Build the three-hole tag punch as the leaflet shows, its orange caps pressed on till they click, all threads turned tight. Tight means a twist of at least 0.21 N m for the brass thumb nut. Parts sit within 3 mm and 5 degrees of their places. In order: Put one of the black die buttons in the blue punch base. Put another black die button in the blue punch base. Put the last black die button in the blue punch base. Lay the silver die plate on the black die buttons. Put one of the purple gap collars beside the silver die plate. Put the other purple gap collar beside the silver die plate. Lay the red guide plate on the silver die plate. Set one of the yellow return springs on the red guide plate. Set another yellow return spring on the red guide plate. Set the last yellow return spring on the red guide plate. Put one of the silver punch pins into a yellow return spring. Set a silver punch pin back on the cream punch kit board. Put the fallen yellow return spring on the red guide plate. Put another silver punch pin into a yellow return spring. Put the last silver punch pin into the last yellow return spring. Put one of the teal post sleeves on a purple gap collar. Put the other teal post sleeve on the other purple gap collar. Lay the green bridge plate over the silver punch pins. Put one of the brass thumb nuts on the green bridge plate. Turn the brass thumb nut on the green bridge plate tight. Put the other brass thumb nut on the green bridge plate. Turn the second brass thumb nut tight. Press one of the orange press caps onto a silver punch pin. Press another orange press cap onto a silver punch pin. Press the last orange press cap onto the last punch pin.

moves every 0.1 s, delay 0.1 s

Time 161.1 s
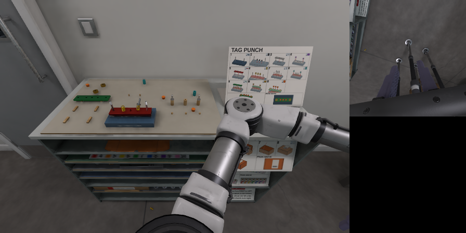C542 R615616268484598487563500422036e549570325 E500542

R500522500e500522500
R500522500e500522500
R500523500e500522500
R500522500e500522500
R500522500e500522500
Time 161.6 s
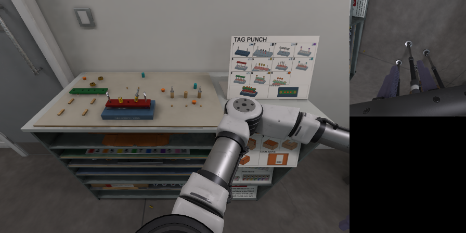C542 R615616268484598487563500422036e549570325 E500542

R500521500e500522500
R500522500e500522500
R500521500e500522500
R500523500e500522500
R500522500e500522500
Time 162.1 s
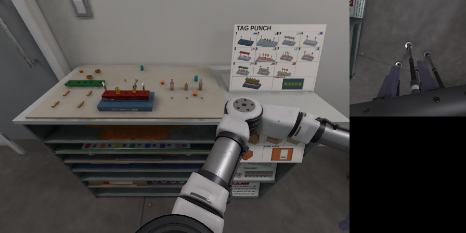C542 R615616268484598487562500422036e549570325 E500542

R500521500e500521500
R500519500e500520500
R500520500e500520500
R500520500e500520500
R500520500e500520500
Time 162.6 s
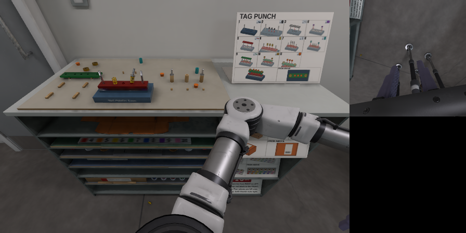C542 R615616268484598487563500422036e549570325 E500542

R500521500e500521500
R500521500e500521500
R500521500e500521500
R500521500e500521500
R500521500e500521500
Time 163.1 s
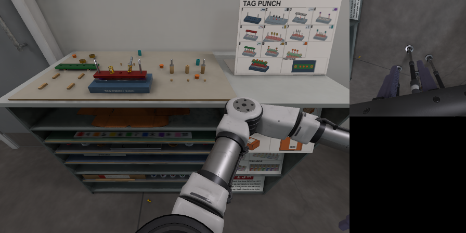C542 R615616268484598487562500422036e549570325 E500542

R500519500e500520500
R500519500e500519500
R500519500e500519500
R500519500e500519500
R500519500e500519500
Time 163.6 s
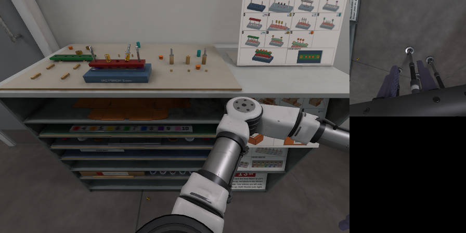C542 R615616268484598487562500422036e549570325 E500542

R500520500e500519500
R500519500e500519500
R500518500e500519500
R500518500e500519500
R500519500e500519500
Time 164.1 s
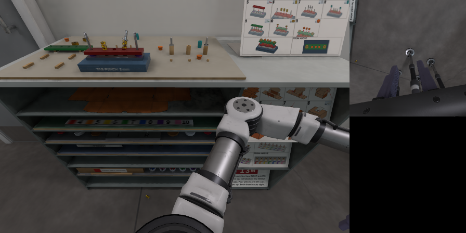C542 R615616268484598487562500422036e549570325 E500542

R500517500e500518500
R500514500e499515500
R500510500e500512499
R500507500
hold
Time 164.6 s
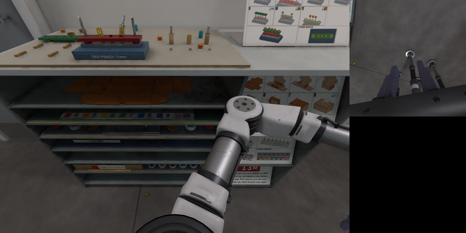C542 R615614268484598487562500422036e549568325 E500542

hold
hold
hold
R496505502500498499500
R492511504501496499500
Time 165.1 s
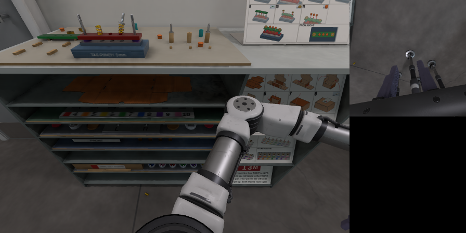C542 R614615268485598487563500423036e548569325 E500542

R486520508502493498500
R479528511503490497500
R473535515504487496500e467510516
R470539517505485496500e461510517
R469541518505485496500e462512514
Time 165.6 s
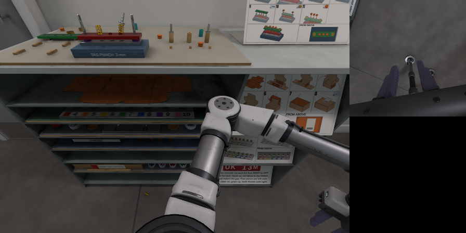C542 R603631275492599491577500437036e533573333 E500542

R468542517505485496500e462512512
R468541518506485496500
R468540518506485497500
R468541518506484497500
R468541518506484498500
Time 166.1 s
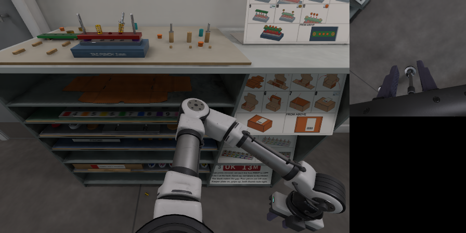C542 R586653285500600501592500461036e514581338 E500542

R468541518506485498500
R467542518507485498500e471512501
R467541518507485499500
R467541519507485499500
R467541519507484500500
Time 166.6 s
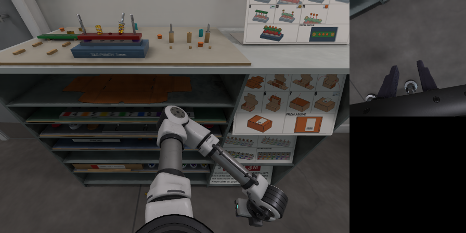C542 R569676296502599513599500489036e498589338 E500542

R466540518507484500500
R464537518508484500500
R461535517508484501500
R459533517509484502500
R456532517510484502500
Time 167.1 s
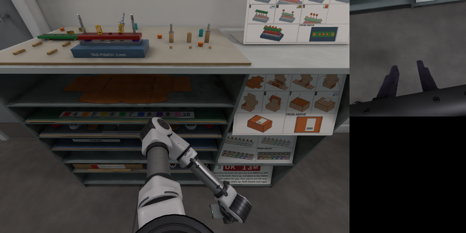C542 R549696305495596527598500519036e484600335 E500542

R455530516510484503500
R454530516510484504500
R454530516509484504500
R454530516509484504500
R455530516509484505500e462534471
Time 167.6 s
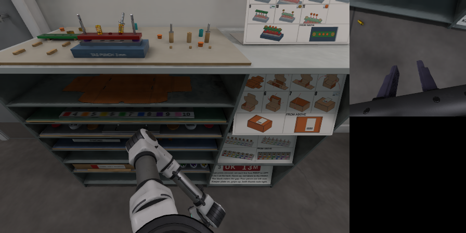C542 R524712315479590539588500547036e472608329 E500542

R456530516509484506500e444551449
R456529515508484506500e444555435
R456529515508484506500e457548434
R455529515508484507500e473539442
R455529516508484507500e487529458
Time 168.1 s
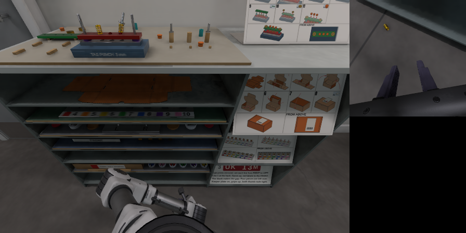C542 R499728323457580542570500571036e448633299 E500542

R456528516507485507500e496519475
R457527516505487507500e501512486
R461524516504489506500
R464521517503491504500
R466520517502493503500
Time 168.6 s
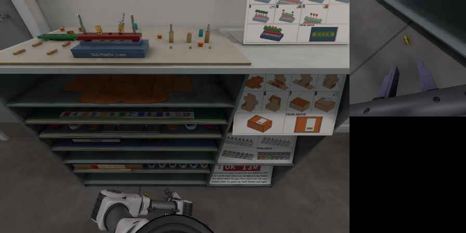C542 R477742331439570537552500585036e449640291 E500542

R467519517501494503500
R472517516501494502500e504508495
R477514514501495501500e503512487
R483510510501497501500e502510488
R489506506501499501500
